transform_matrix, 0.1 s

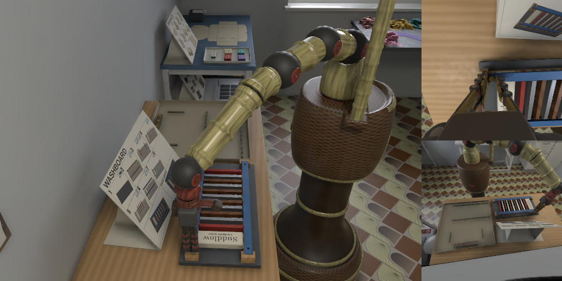R 419 734 70, -1 -1 -100, 24 -97 0, 20. Base. Camera 154 1376 950, 24 -77 -59, -96 -29 -1
matrix: 0.972 0.236 -0.007 0.419 0.236 -0.972 -0.006 0.734 -0.008 0.004 -1.000 0.070; gripper: 0.020
base: 0.000 0.000 0.000

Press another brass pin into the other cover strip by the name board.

matrix: 0.972 0.236 -0.007 0.419 0.236 -0.972 -0.006 0.733 -0.008 0.004 -1.000 0.076
